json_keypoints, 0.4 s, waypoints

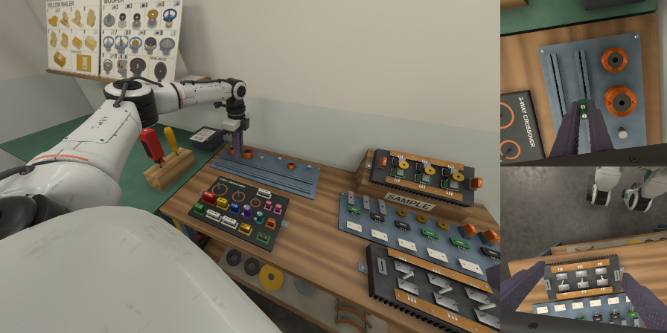R 392 -202 234, 0 0 -100, 0 100 0, 128. L 543 479 57, 1 0 -100, 96 28 1, 14. Base. Head 41 40. Camera 134 56 472, 58 50 -64, 66 -75 0
{"right": {"points": [391.8, -202.1, 354.4, 391.7, -275.9, 234.3, 392.0, -127.9, 234.5]}, "left": {"points": [542.5, 478.5, 176.6, 559.5, 483.4, 56.7, 527.3, 473.8, 56.5]}, "base": [0.0, 0.0, 0.000], "head": [0.717, 0.697]}

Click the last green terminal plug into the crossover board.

{"right": {"points": [391.5, -202.2, 354.7, 391.5, -276.0, 234.6, 391.8, -128.0, 234.8]}, "left": {"points": [494.6, 410.3, 203.1, 504.6, 413.1, 83.1, 485.4, 407.4, 83.0]}, "base": [0.1, -0.1, 0.000]}
